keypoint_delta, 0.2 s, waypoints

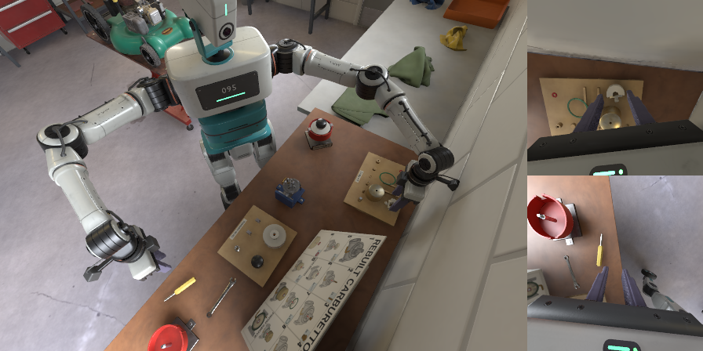R -357 722 135, 0 100 0, -58 0 82, 32. L 412 809 352, -1 100 0, -38 0 -92, 55. Base. Camera 864, -6 86 51, 100 7 0

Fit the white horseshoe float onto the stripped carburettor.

R500500501499499498498499498 L498502499501500499501500499 B500500500
